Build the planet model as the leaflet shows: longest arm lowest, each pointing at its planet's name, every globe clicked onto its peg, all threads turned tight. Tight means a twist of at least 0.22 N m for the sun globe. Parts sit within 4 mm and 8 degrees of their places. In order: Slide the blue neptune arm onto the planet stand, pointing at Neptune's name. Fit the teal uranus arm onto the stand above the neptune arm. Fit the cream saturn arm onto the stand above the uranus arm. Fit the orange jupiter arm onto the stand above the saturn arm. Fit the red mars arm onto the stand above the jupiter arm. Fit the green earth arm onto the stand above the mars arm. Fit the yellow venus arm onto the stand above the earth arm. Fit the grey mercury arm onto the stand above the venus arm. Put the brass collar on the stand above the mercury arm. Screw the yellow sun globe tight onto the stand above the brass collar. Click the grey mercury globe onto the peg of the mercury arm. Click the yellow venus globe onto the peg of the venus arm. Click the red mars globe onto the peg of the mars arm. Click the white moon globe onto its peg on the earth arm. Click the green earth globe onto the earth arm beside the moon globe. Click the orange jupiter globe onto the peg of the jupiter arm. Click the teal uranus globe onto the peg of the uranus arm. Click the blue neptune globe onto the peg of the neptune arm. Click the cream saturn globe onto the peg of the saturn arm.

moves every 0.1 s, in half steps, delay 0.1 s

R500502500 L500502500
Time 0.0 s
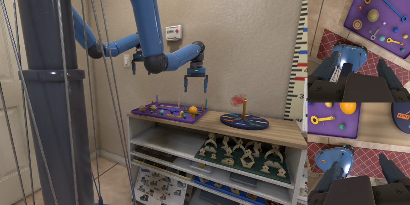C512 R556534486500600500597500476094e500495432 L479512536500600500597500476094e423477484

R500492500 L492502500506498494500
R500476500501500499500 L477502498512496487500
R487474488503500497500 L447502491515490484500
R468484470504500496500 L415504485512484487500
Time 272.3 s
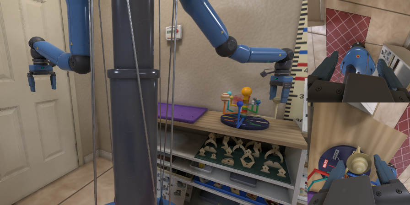C512 R664545473500600500502500400070e581474461 L351529478497600502553500585094e416495438

R493498496
R494484497
R494464497
R493432496501500493500
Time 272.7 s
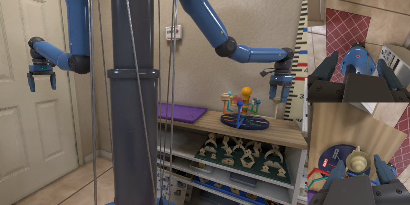C512 R663542473500600500502500400070e580475460 L351529478497600502553500585094e416495438

R486406495503500486500
R457406492501500487500
R432416490501502490500
R409440488501502490500
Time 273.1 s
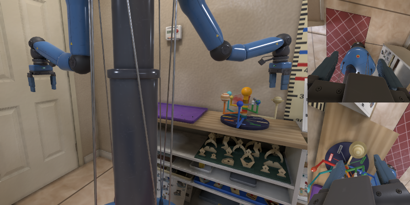C512 R657523472509600501502501400070e569483459 L351529478497600502553500585094e416495438

R392468485501500490500
R408488486501500493500
R440498490501500496500
R466502492
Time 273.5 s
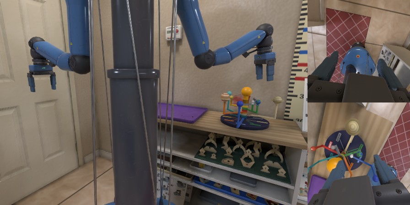C512 R638516470516599502502502400070e551491457 L351529478497600502553500585094e416495438

R481504493500500500500
R491502495
hold
hold
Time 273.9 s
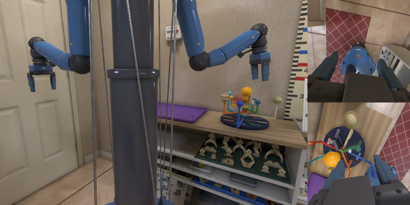C512 R635516470517599502502502400070e549492457 L351529478497600502553500585094e416495438

hold
hold
hold
hold
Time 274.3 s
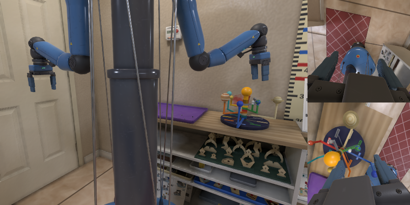C512 R635516470517599502502502400070e549492457 L351529478497600502553500585094e416495438

hold
hold
hold
hold
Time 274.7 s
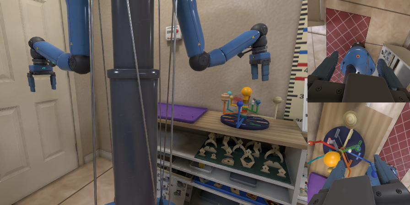C512 R635516470517599502502502400070e549492457 L351529478497600502553500585094e416495438

hold
hold
hold
hold
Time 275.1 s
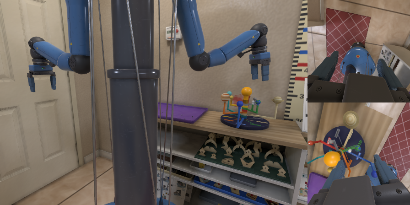C512 R635516470517599502502502400070e549492457 L351529478497600502553500585094e416495438

done
